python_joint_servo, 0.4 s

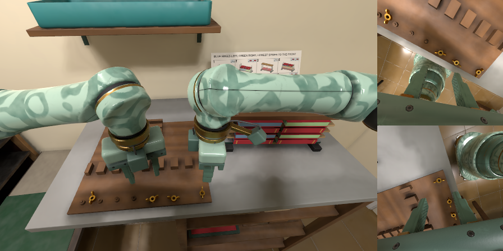R joints 101 22 -87 115 131 -112 41, 386 -44 161, -1 0 -100, -100 3 1, 46. L joints 94 33 -80 125 -130 123 70, 368 106 161, -1 1 -100, 36 -93 -1, 46. Torso joints 310. Base. Head 0 42. Camera 160 0 503, 74 0 -67, 0 -100 0
right.servo_j([1.766, 0.390, -1.526, 2.001, 2.290, -1.962, 0.718])
right.gripper.move(0.046)
left.servo_j([1.647, 0.584, -1.393, 2.179, -2.266, 2.138, 1.221])
left.gripper.move(0.046)
torso.move(0.310)
base.move(0.000, 0.000, 0.000)
head.move(0.000, 0.732)

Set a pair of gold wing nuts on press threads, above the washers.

right.servo_j([1.546, 0.387, -1.571, 1.979, 2.021, -1.909, 0.668])
left.servo_j([1.479, 0.596, -1.506, 2.163, -2.421, 1.993, 1.265])
